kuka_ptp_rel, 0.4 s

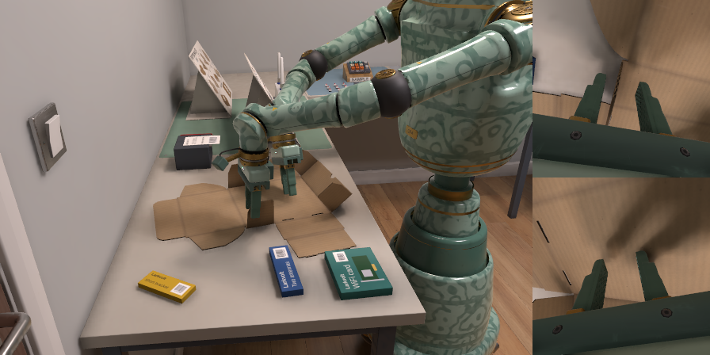R joints 69 16 -87 73 99 -72 70, 497 -2 822, -2 36 -93, 7 -93 -36, 35. L joints 79 5 -88 36 102 -87 62, 623 119 853, 7 0 -100, 7 -100 0, 36. Torso joints 349. Base. Camera 781 1019 1370, -19 -88 -43, -97 23 -4

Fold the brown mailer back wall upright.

R: GRIP(35.8)
L: PTP_REL {A1 -0.02, A2 0.35, A3 0.11, A4 0.35, A5 -0.07, A6 0.02, A7 -1.02}
L: GRIP(0.2)
